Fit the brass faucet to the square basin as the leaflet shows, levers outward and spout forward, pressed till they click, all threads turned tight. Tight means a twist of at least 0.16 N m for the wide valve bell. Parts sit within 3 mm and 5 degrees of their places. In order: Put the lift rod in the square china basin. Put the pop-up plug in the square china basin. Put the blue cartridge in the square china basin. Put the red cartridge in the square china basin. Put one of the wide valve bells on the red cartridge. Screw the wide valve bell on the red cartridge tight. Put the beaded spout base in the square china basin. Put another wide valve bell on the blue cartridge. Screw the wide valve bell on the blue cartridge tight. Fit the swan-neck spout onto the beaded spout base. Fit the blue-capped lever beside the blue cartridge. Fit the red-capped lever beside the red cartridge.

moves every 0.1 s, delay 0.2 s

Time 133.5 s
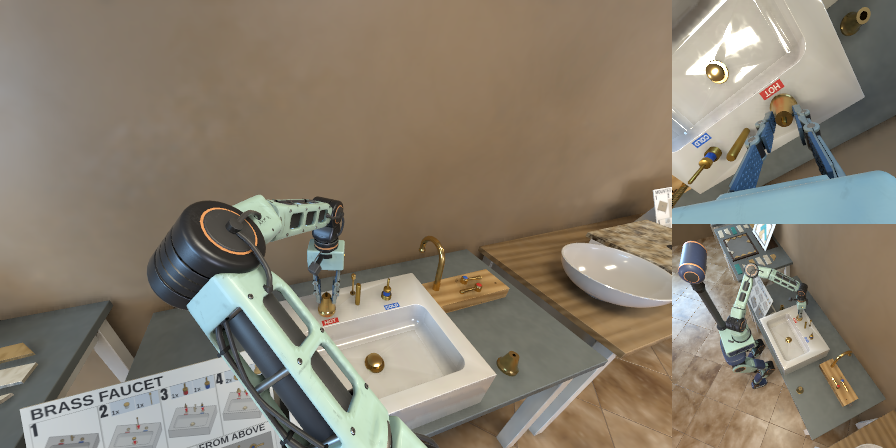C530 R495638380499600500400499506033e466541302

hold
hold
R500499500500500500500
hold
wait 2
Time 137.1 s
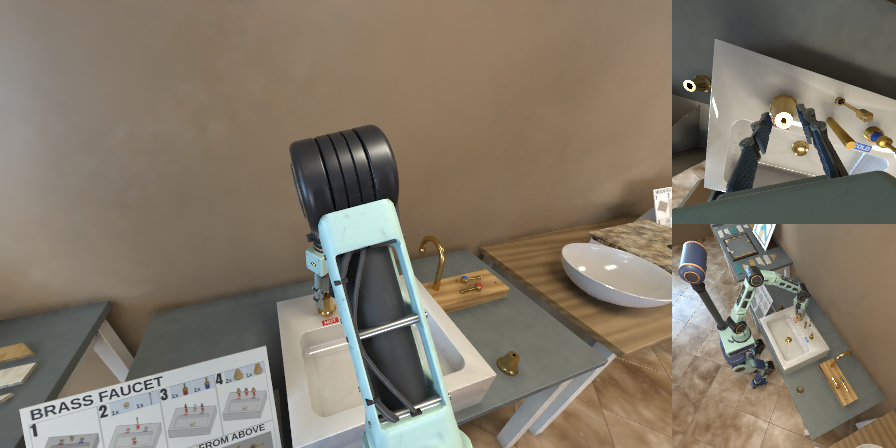C530 R495639380500600500558500581046e502521307

R500500500501447500500e509499502
R500500500500446500500
R500500500500446500500
R501500500501447501500
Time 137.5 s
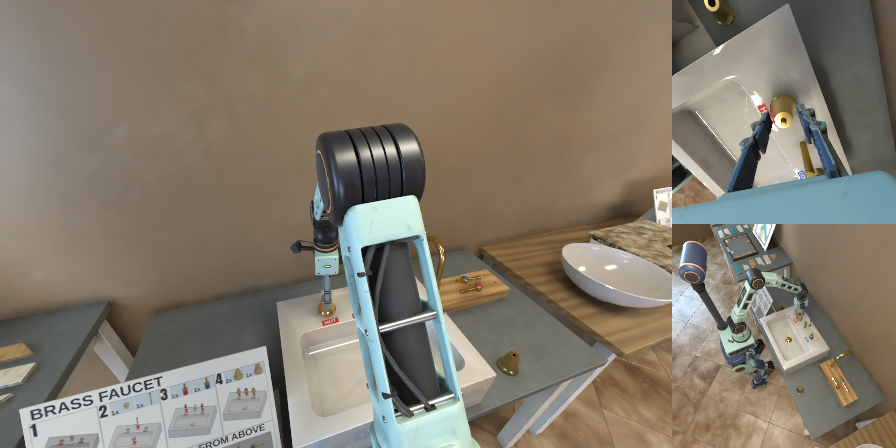C530 R495639380500600500481500598046e508520308

R500500500501447501500
R500500500500447500500
R500500500500447500500
R500500500500454501500
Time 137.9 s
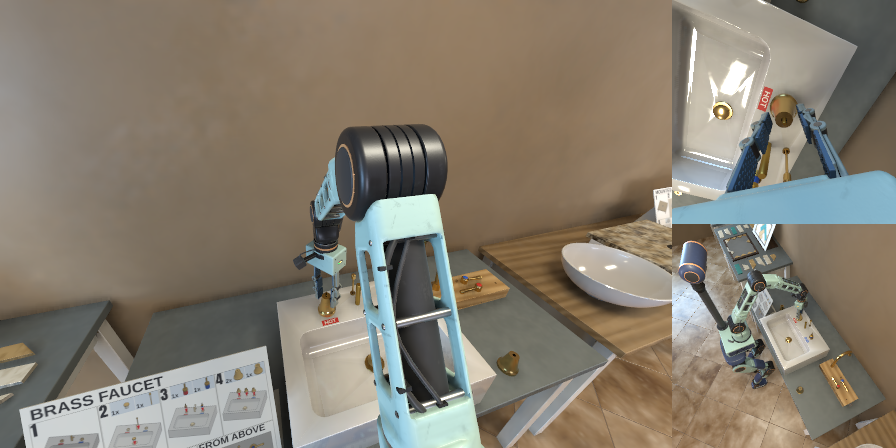C530 R495639380500600500415500553046e513520309

R500500500500464501500
R500500500500479500500
hold
R500500500500499500500
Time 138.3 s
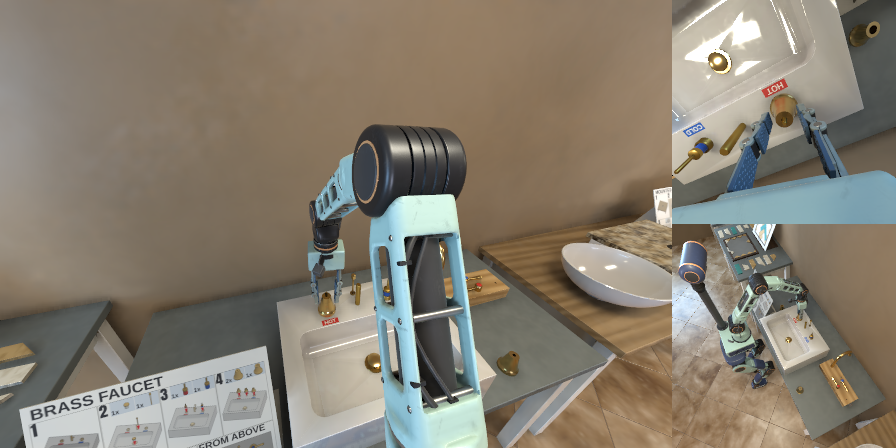C530 R495639380500600499401500487046e518520311

R500500500500500500484
hold
hold
hold
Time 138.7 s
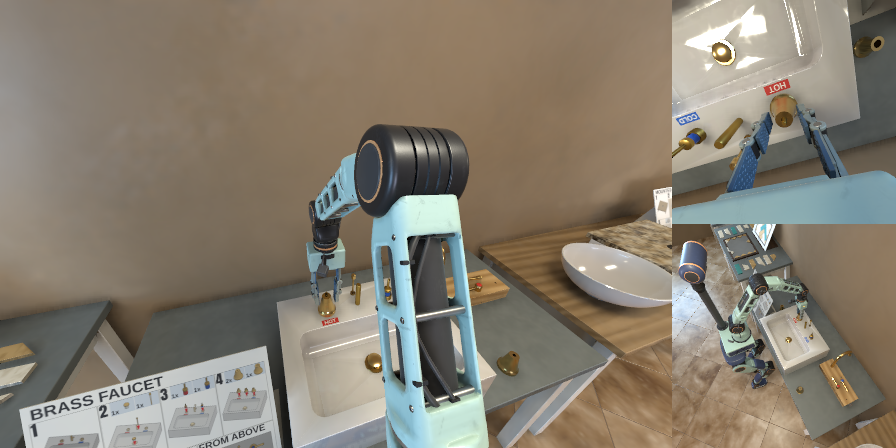C530 R495639380500600499402500479043e519521311

hold
hold
R500500500500511500500
R500501500500525500500
R500501500500538500500
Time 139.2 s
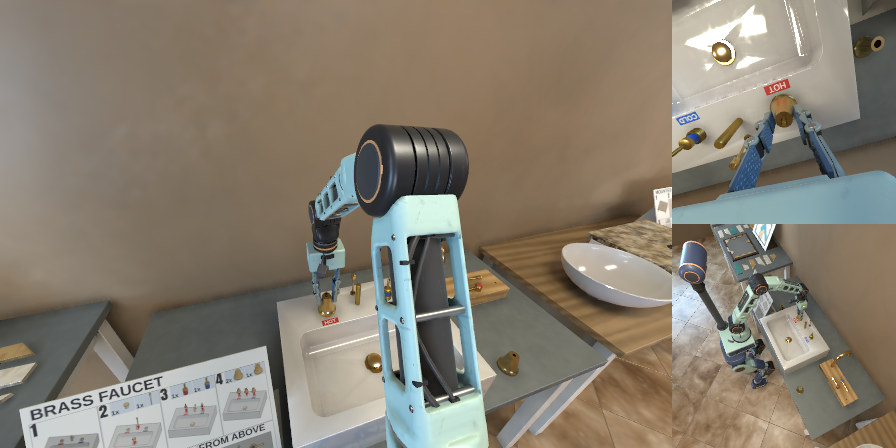C530 R495639380500600499402500479035e518521311

R500501500500547500500
R500501500500552500500
R500501500499552500500
R500501500499553500500
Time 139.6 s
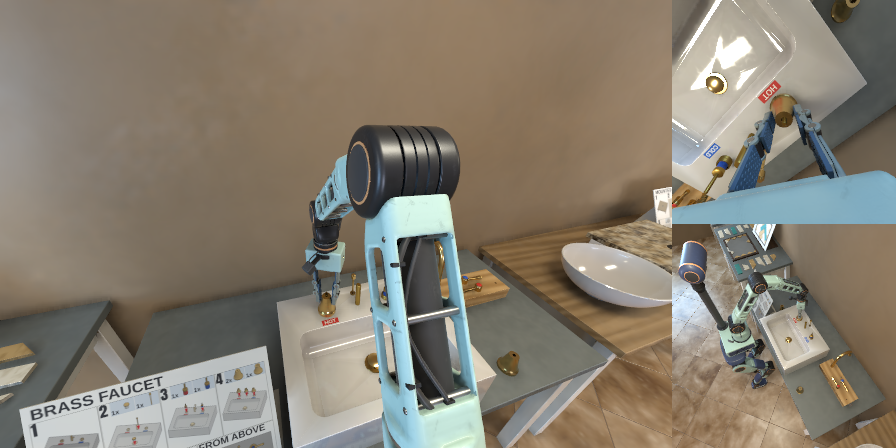C530 R495639380500600500405500532035e515520310

R499501500499552499500
R499501500499553499500
R499501500499552499500
R499501500499553499500
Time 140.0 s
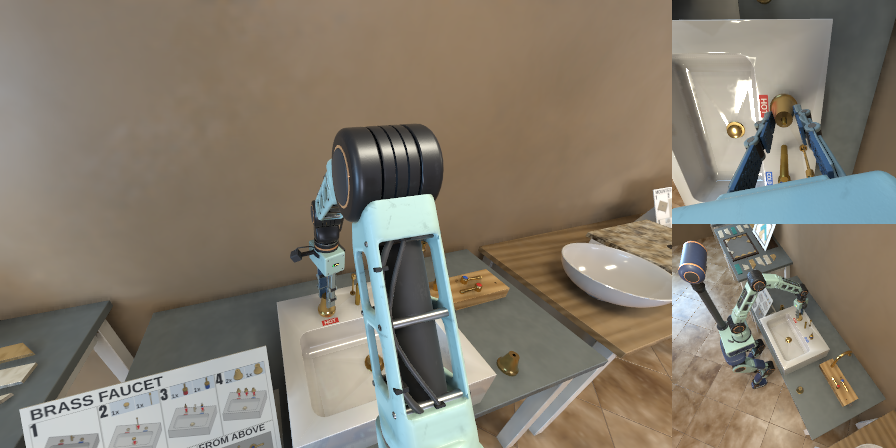C530 R495639380499600500458500591035e511520309

R499501500499553500500
R499501500499553500500
R499501500499553500500
R499502500499553499500
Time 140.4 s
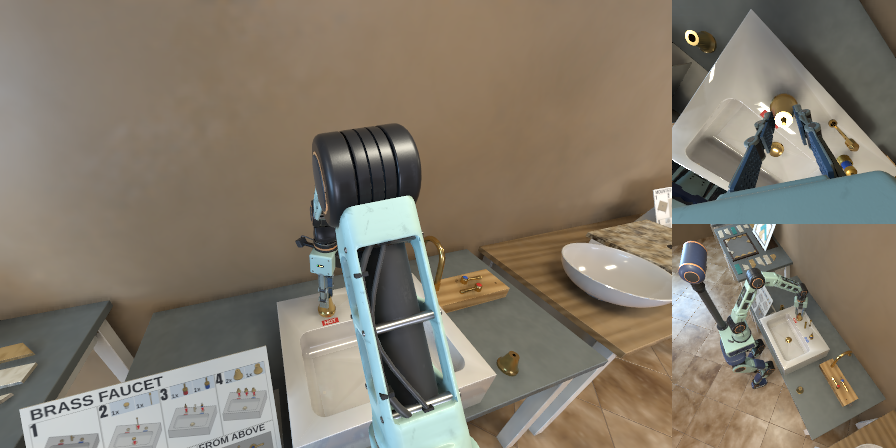C530 R495639380500600500536500593034e506520307

R499502500499552500500e484504497
R499502500500553500500
R499502500500553499500
R499502501499553499500
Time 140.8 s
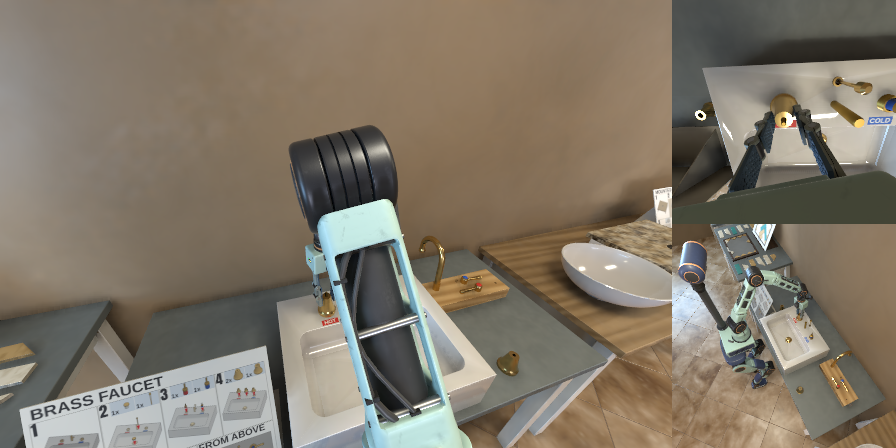C530 R495639380500600499592501539034e500521306

R499502501499553500500
R499502501499553500500
R500502500500552499500
R500502500500552499500e481507497
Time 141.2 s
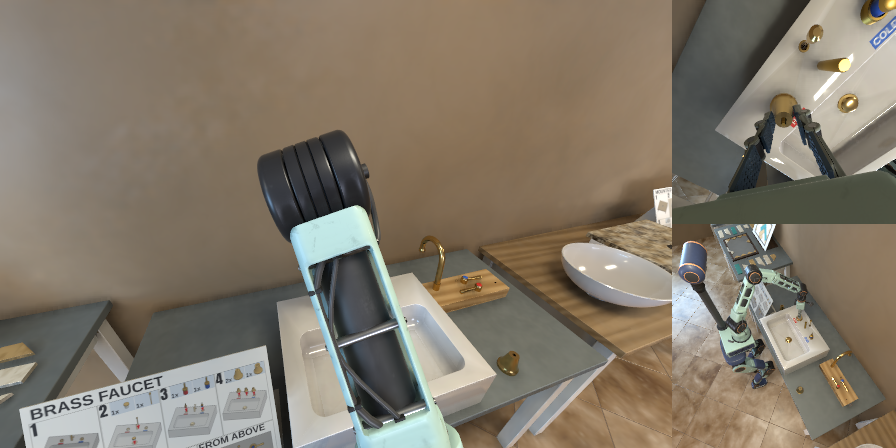C530 R495639380500600499592500460034e494523305

R500502500499553499500
R500503500499554499500
R500503500499552499500
R500503500499552499500
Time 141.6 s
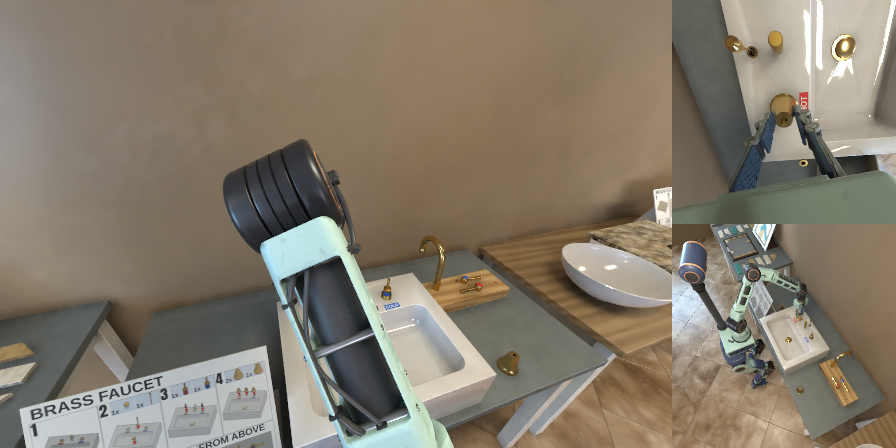C530 R495639380499600500534500406034e487525304

R500503500499553500500
R500503500499553500500e479514500
R500503500499553499500
R500503500498553499500
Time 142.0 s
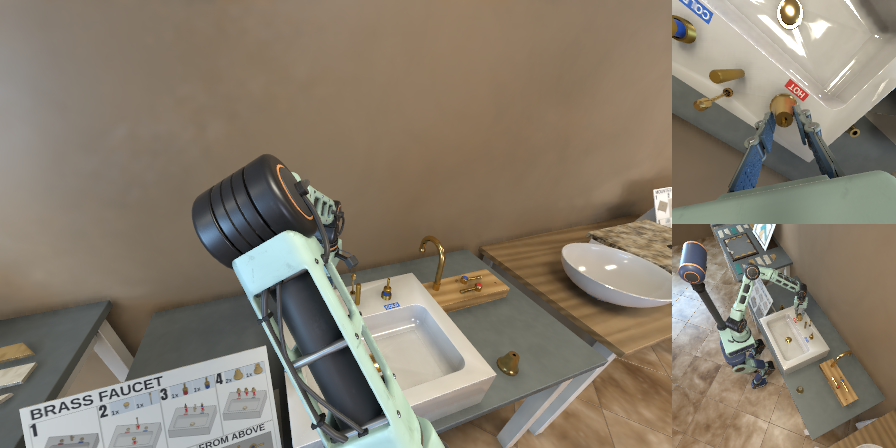C530 R495639380499600500456500410034e480529303

R500504500499551499500
R500504500499542499500
R500504500499530499500
R500504500500516499500
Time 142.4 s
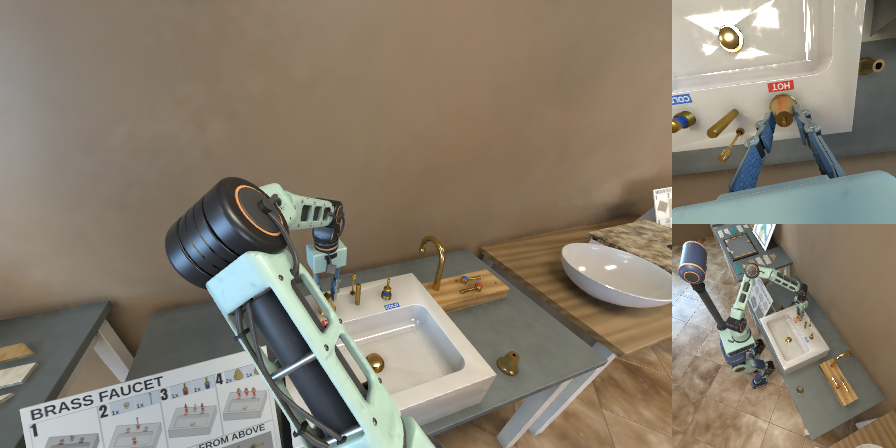C530 R495639380499600500405499468034e472535302

hold
hold
R500501501500500500500
hold
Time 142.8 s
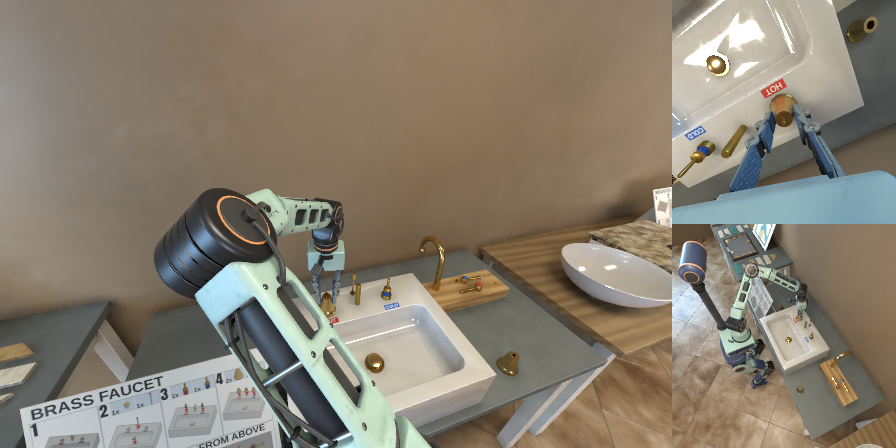C530 R495639380500600500400500496033e469537302

hold
hold
R500500500500500500500
hold
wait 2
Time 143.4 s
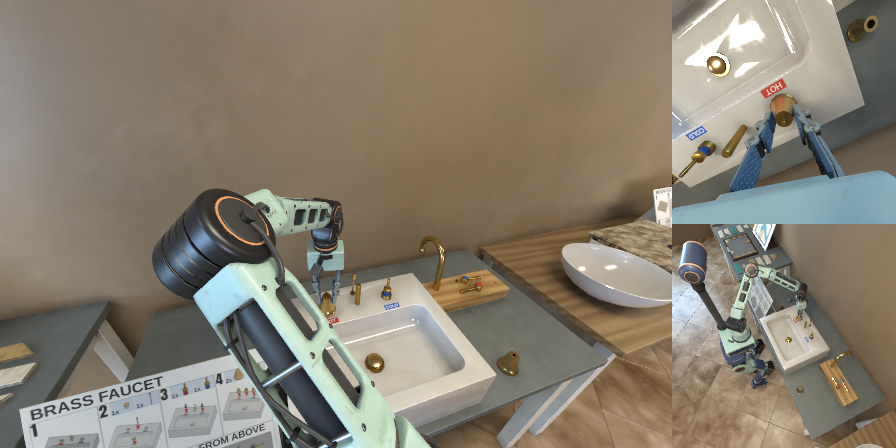C530 R495638380501600500400501497033e469537302

R500500500500500500513
hold
hold
hold
hold
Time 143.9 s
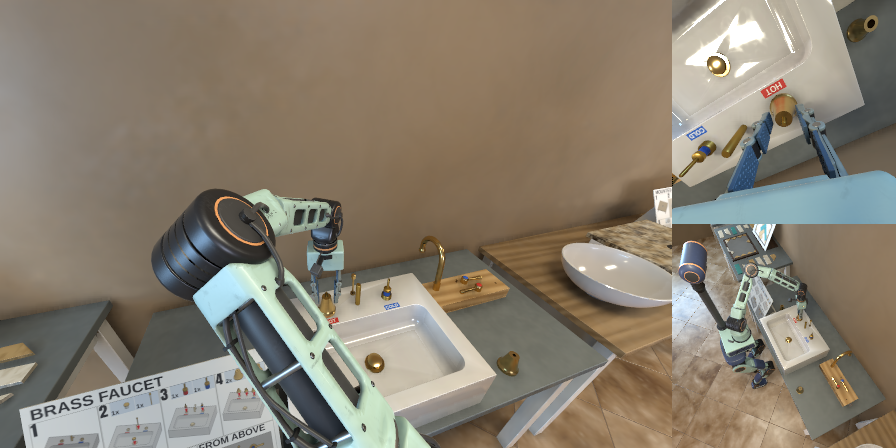C530 R495638380501600500400501497047e469537301

R500502500500492501500
R500503500500481501500
R500503500500468501500
R500501500500457500500
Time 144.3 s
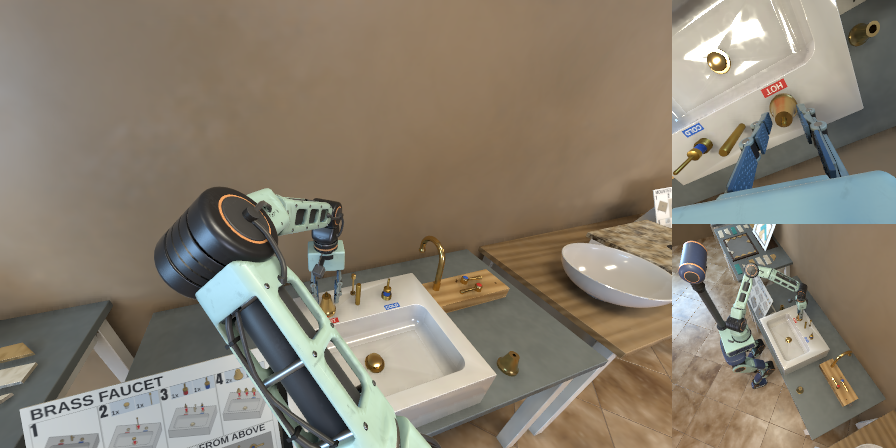C530 R495639380500600500401500488046e470537302

R500500500500450500500
R500500500501448500500
R500500500501447501500
R500499500500448501500e516491502
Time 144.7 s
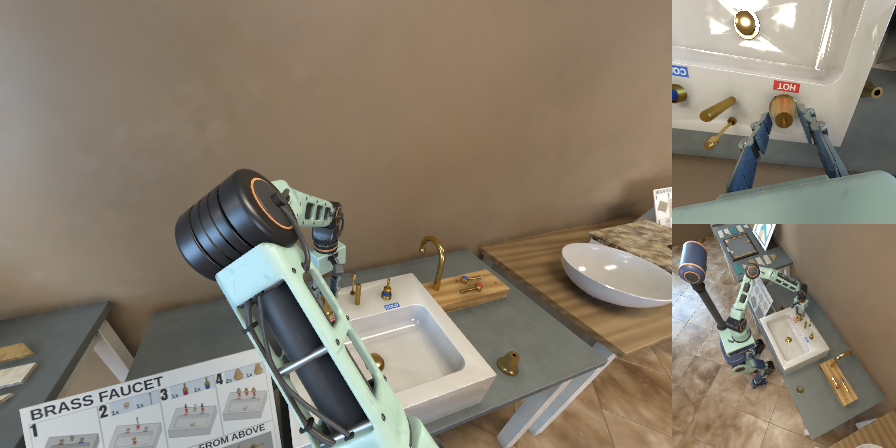C530 R495640380500600499430500428046e476532303

R500499500501448501500
R500500500501449501500
R500499500501447500500
R500500500501448500500
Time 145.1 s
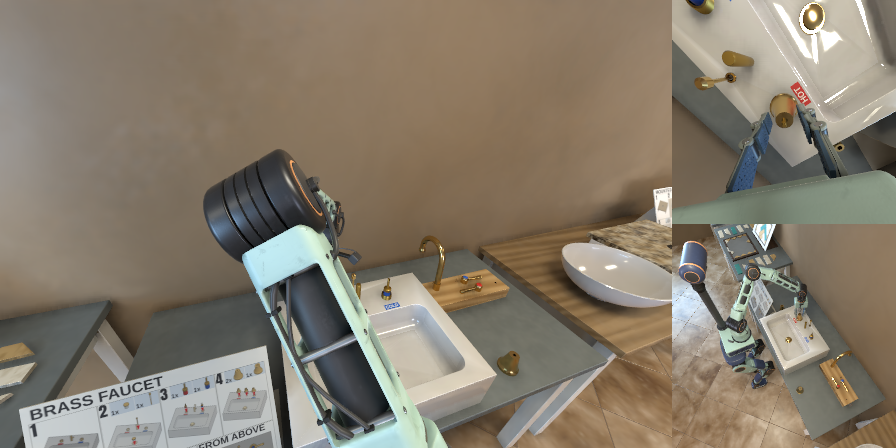C530 R495639380500600500502500400046e484527303

R500500499500448500500
R500499500500449501500
R499500500500449501500
R500500500501448500500
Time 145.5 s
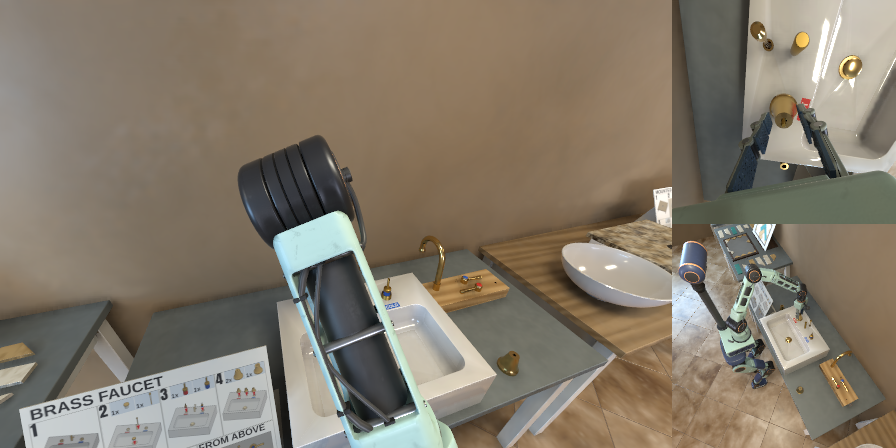C530 R495639380500600500573500432046e491524305

R500500500501447500500e511497502
R500500500500447501500
R500500500500449501500
R501499500501449500500
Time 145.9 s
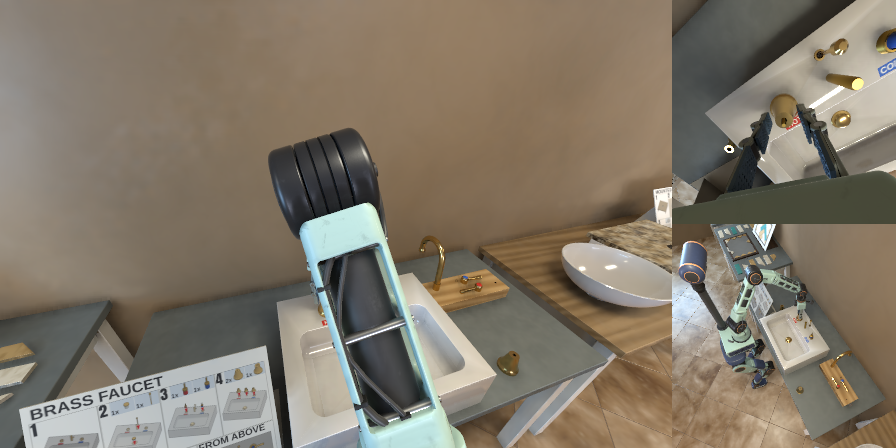C530 R495639380500600500600500506046e497522306

R500500500501448500500
R500500500500449500500
R500500501500448500500
R500499500500447501500
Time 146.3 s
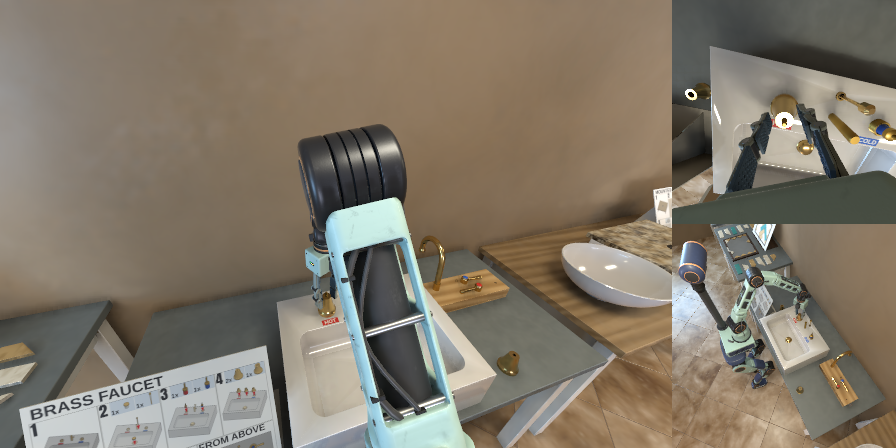C530 R495640380500600500566500575046e503521307

R500500500500448501500
R500500500501448501500e509499502
R500500500501447500500
R500500499501447500500
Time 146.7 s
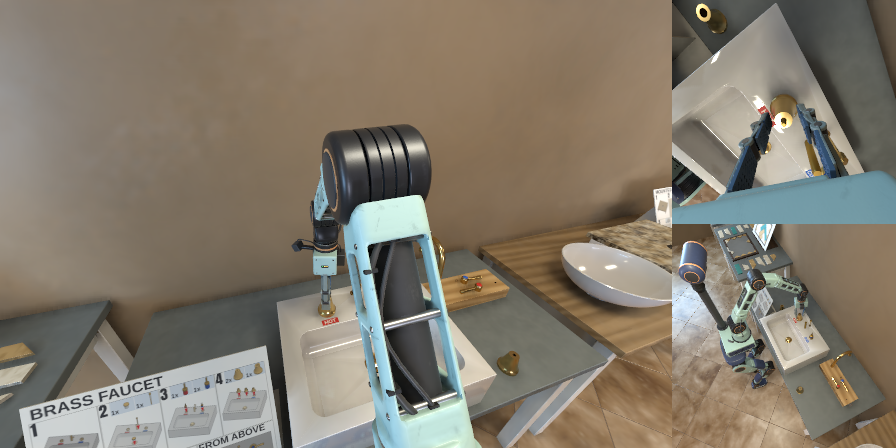C530 R495639380500600499492501600046e509520308

R501500500500448500500
R500500500500449500500
R500500500500448501500
R500500500500448501500
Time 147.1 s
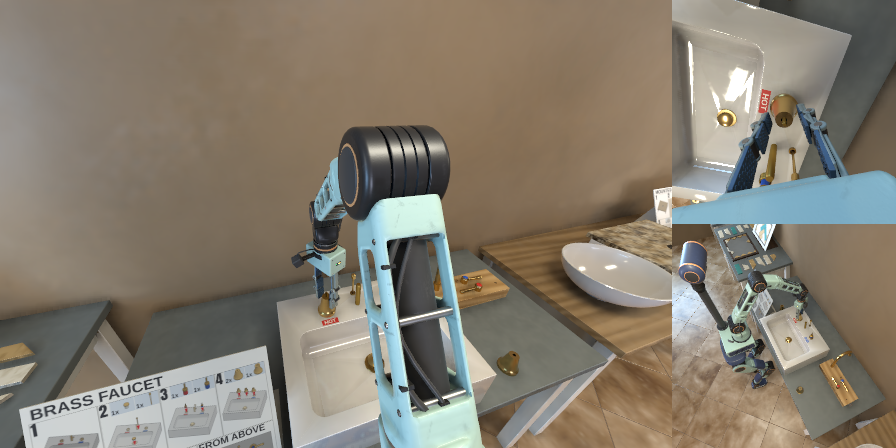C530 R495639380500600500417500555046e515520310

R500500500501455501500
R500500500501466500500
R500500500500479500500
hold
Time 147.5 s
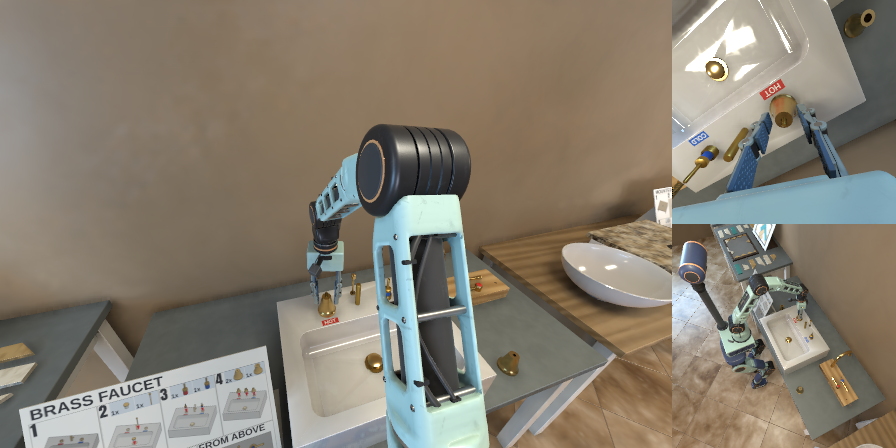C530 R495639380500600500400500491046e520521311

hold
R500499500500500500460
R500500500500500500460
R500500500500500500460
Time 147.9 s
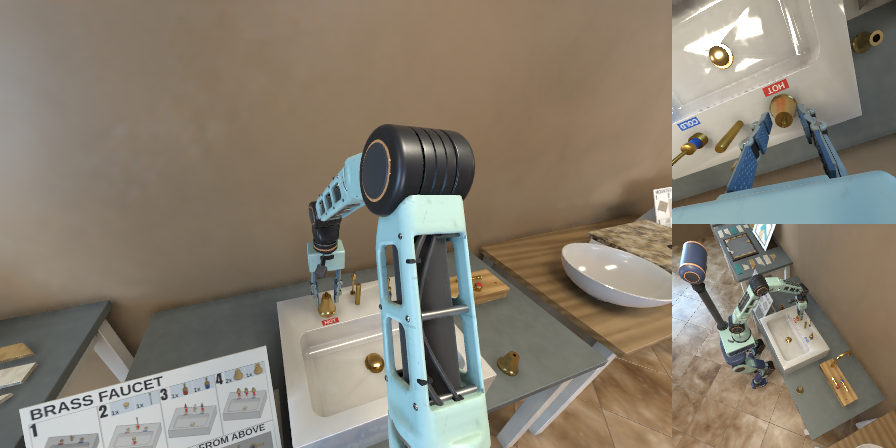C530 R495640380500600499401500484046e520521311

R500500500500500500464
R500500500
hold
hold
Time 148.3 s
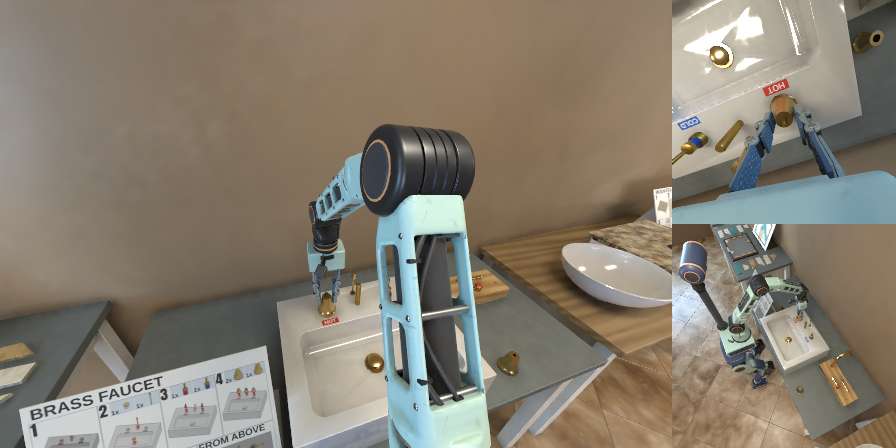C530 R495639380500600499401500484034e520521311

hold
R500500500500512500500
R500500500500525500500
R500500500500537500500
R500500500500547500500e486499496
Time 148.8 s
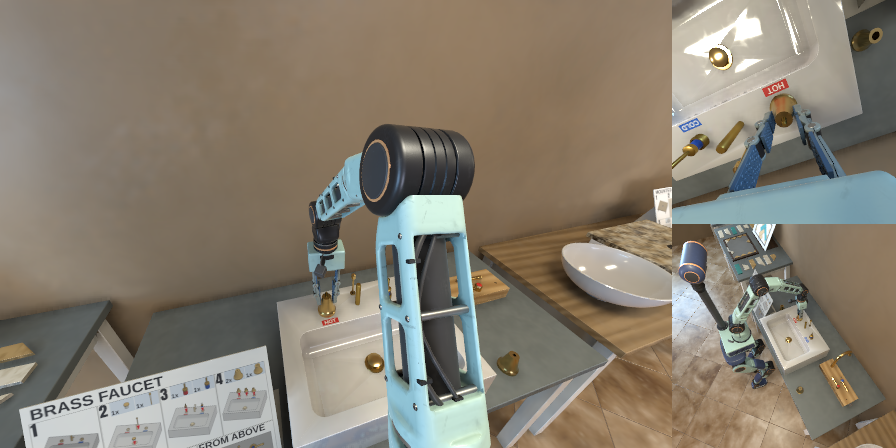C530 R495639380500600500400500491034e520521311

R500500500499551499500
R500500500499553499500
R499501500499553499500
R499501500500553500500
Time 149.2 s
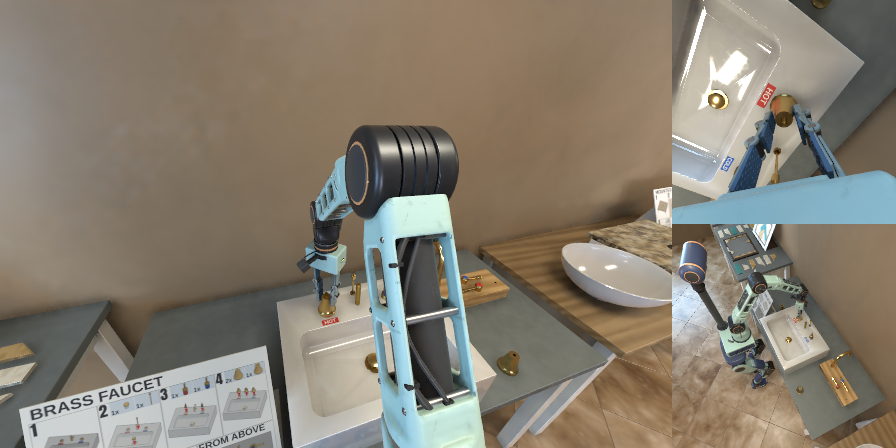C530 R495639380500600500416500554034e515520310

R499501500500553500500
R499501500499553500500
R499501500499552500500
R499501500499552499500
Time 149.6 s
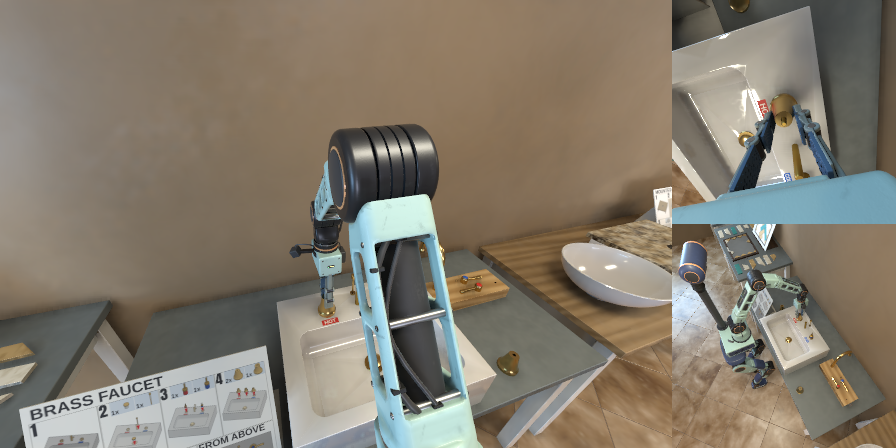C530 R495639380500600500482500598034e510520308

R499501500499552500500e484502498
R499501500499552500500
R499501501499553500500
R499502501499553499500
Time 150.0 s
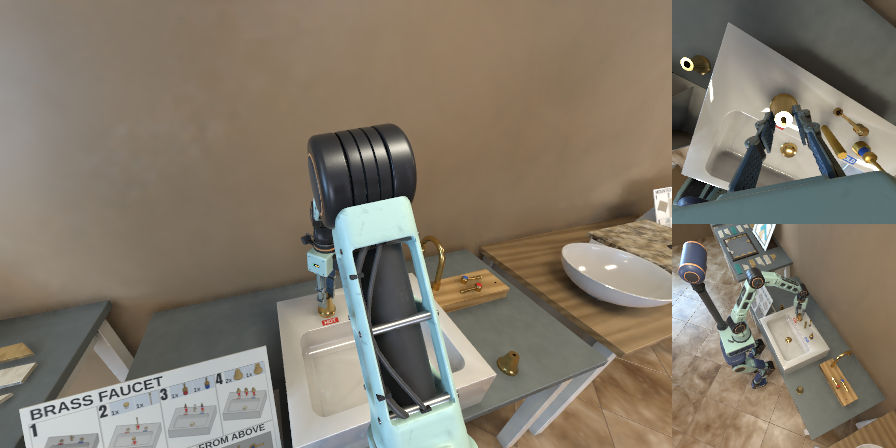C530 R495639380500600500565500576033e503521307

R499502501500552499500
R499502501500553499500
R499502501500551499500
R499502501500552499500
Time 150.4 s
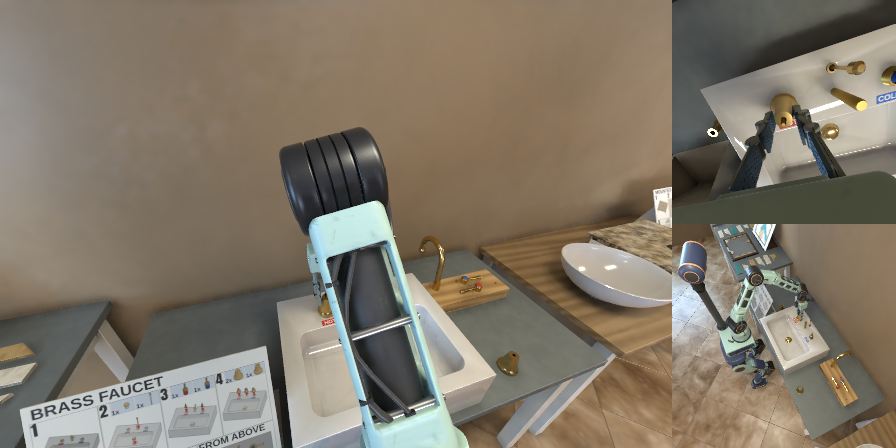C530 R495639380500600499599500514033e499522306

R500503501500553499500e482506497
R500503501499552500500
R500503501499553500500
R500503500499553499500
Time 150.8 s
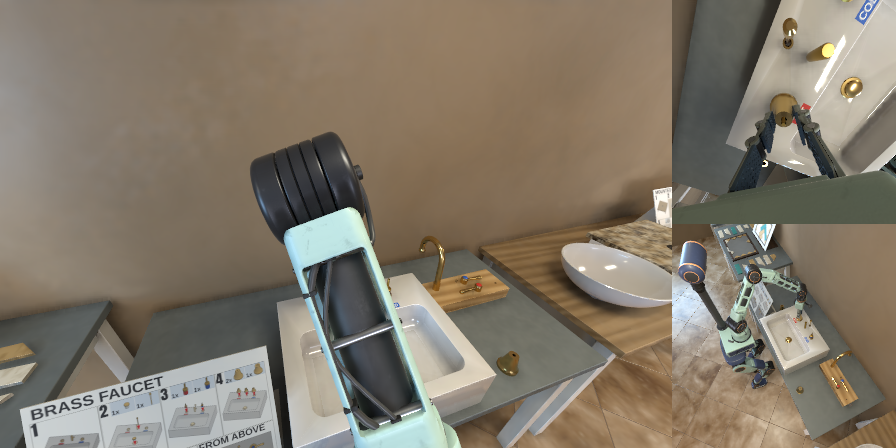C530 R495639380500600500580500440032e492524305

R500503500499552499500
R500503500499552499500e479511498
R500504500499553499500
R500504500498551499500
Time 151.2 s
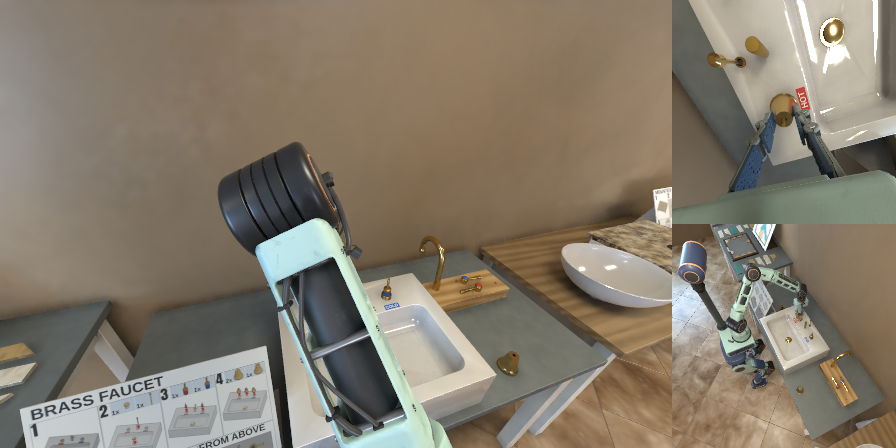C530 R495639380499600500512500401032e486526304

R500504500498542499500
R500504500499530500500
R500504500499523500500
R500504500499518500500
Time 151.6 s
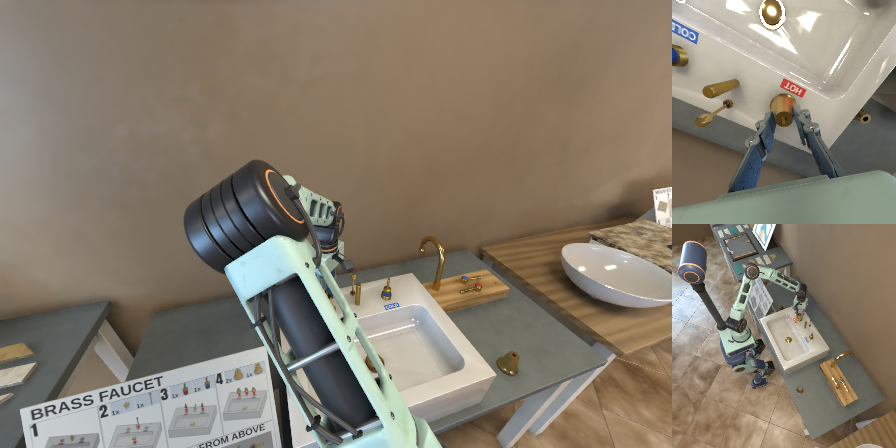C530 R495639380500600500438500422032e477531303

R500504500499516500500
R500504500499515500500
R500504500499512500500
R500500501500500500500
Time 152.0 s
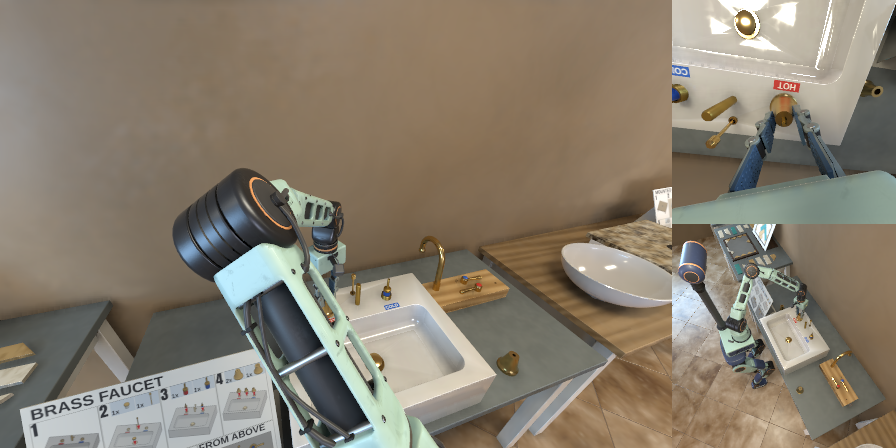C530 R495639380500600500421500439032e475532303

hold
hold
hold
hold
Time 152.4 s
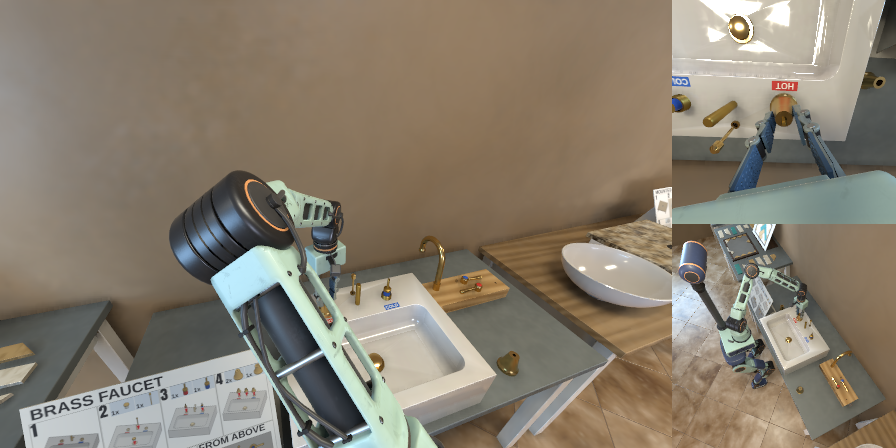C530 R495639380500600500417500444032e475532302

R500501500500499500500
R500501500500503500500
R500501500500508500500
R500501500500512500500
R500501500500513500500
R500501500500510500500
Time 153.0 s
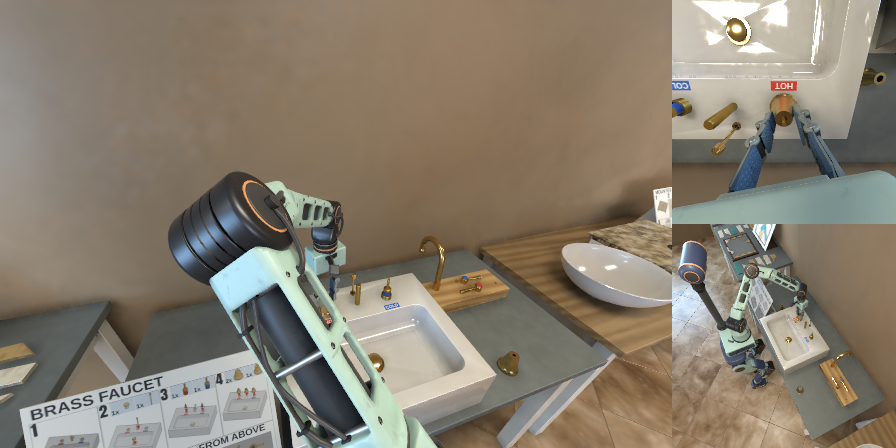C530 R495639380500600500414500449033e474533302

hold
hold
R500501500500501500518
hold
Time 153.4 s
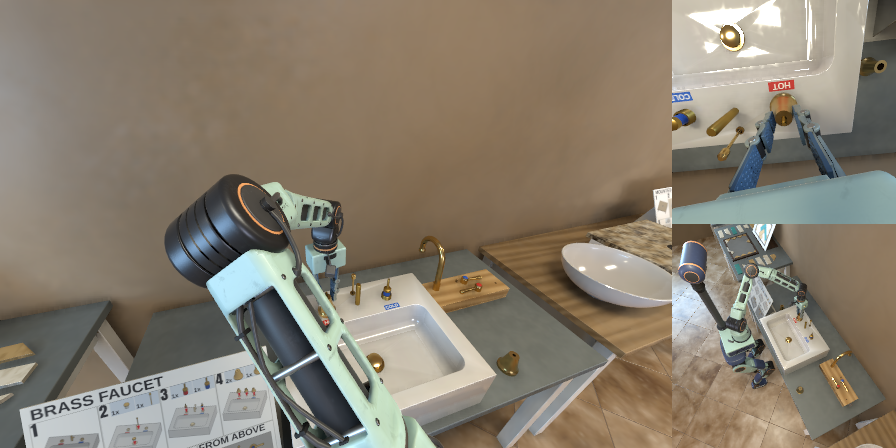C530 R495639380500600500409500458032e474533302

hold
hold
hold
hold
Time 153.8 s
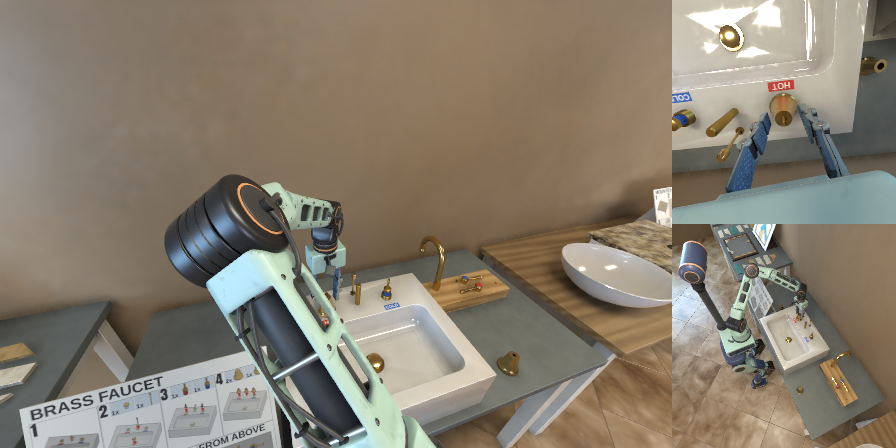C530 R495639380500600500409500458051e473533302

hold
R500490500
R500480501
R500472500
R498471498499497500500
R486474493499485500500
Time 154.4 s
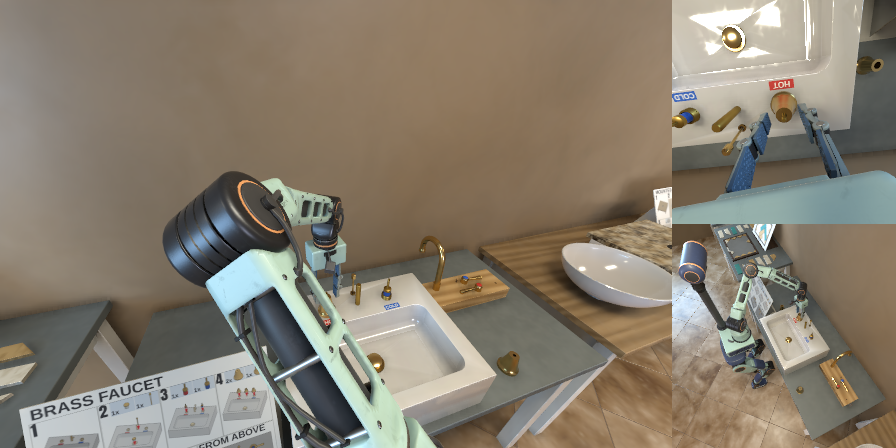C530 R495634380500600501409500459051e474532300

R474481487500473500500
R467498483500466500500
R465514482500462500500e498496488
R466522483500460500500e497499492
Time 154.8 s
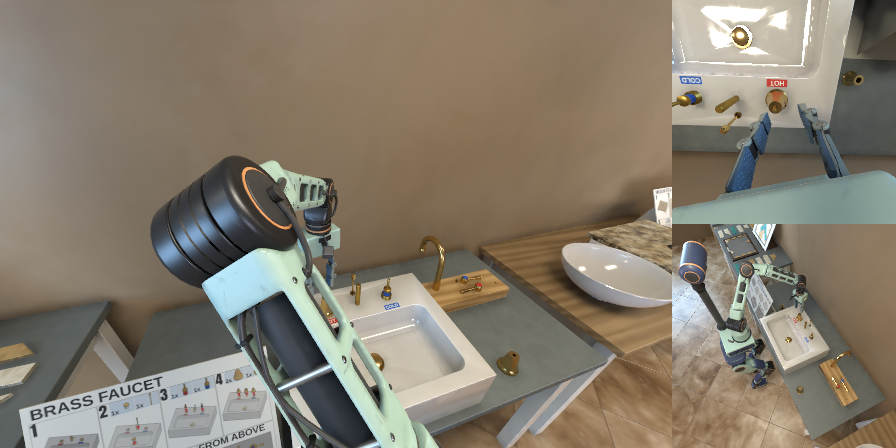C530 R489623377500600500420500440051e477526294

R468521484500460501500e499498494
R471519485500461501500
R472518485500461500500
R471518485500462500500
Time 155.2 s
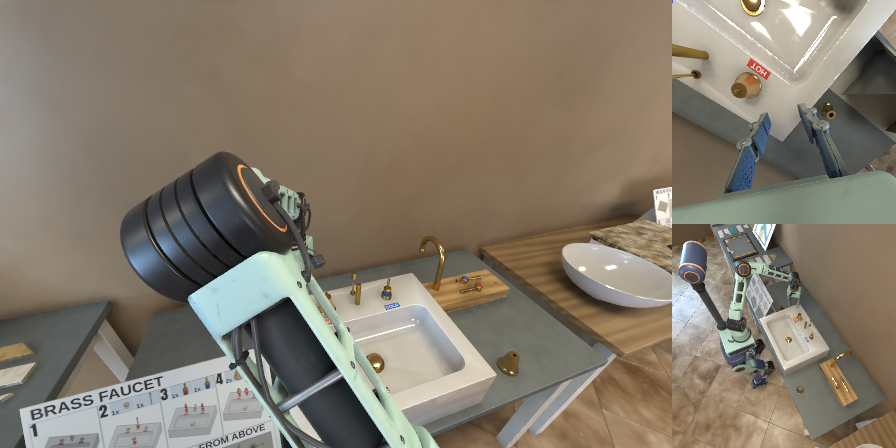C530 R474631370500600500468500405051e477525290

R471518485500461501500
R471519485500461501500
R470520484500461501500
R467523483500461501500
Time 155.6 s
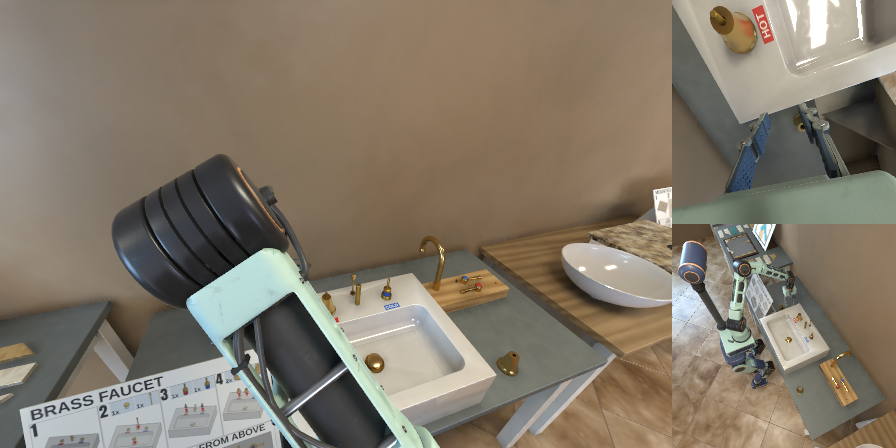C530 R461639364501600500527500404051e476525289

R467527483500462501500
R467533483500466501500
R469537484500472501500
R479532490500485501500
